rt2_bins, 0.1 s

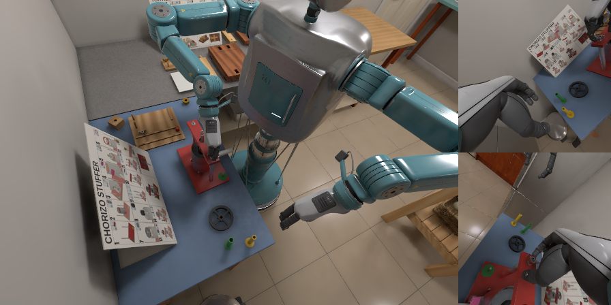R 429 -2 214, 0 -1 -100, 63 78 -1, 21, tips 15 23 124, 15 74 124, 7 43 69. L 449 332 302, 0 0 -100, -91 42 0, 52, tips 15 -13 124, 21 -80 125, 4 -80 125. Base. Camera 730 286 840, -45 -33 -83, -70 71 10

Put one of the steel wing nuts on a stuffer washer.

0 128 128 128 128 128 128 172 128 128 128 128 126 129 128 128 129 128 128 128 128 128 128 117 128 128 128 128 128 128 128 128 128 128 128 128
